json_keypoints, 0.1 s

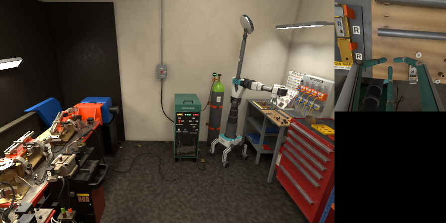R 348 -340 919, 0 2 -100, -81 -59 -1, 24, tips 0 -18 200, 15 9 199, -16 9 200. Base. Camera -2081 -1893 1830, 43 83 -36, 89 -46 0
{"arm": {"points": [348.2, -341.9, 1039.5, 366.0, -327.2, 919.7, 330.8, -353.1, 919.3], "thumb": [0.0, -18.5, 199.8], "index": [15.3, 9.0, 199.0], "middle": [-16.1, 9.0, 199.8]}, "base": [0.0, 0.0, 0.000]}

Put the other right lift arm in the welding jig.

{"arm": {"points": [303.1, -361.8, 1039.2, 324.9, -357.6, 919.3, 281.9, -364.2, 919.2], "thumb": [0.0, -18.4, 199.9], "index": [14.9, 8.4, 199.0], "middle": [-16.1, 8.9, 199.8]}}
